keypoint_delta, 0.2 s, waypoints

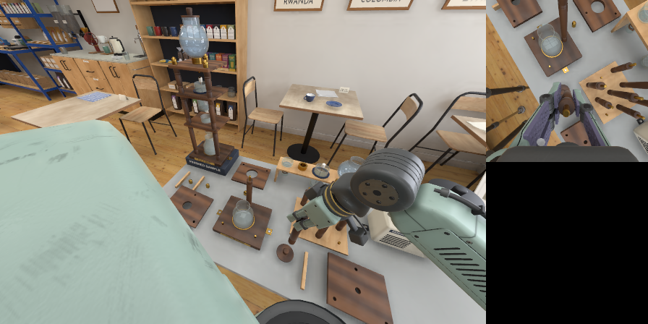R 152 401 223, -20 94 28, 80 -1 60, 20. Base. Head 48 42. Camera 615, 0 67 75, 100 0 0

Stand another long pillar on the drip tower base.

R418482536492500469461500481 B500500500 E499500
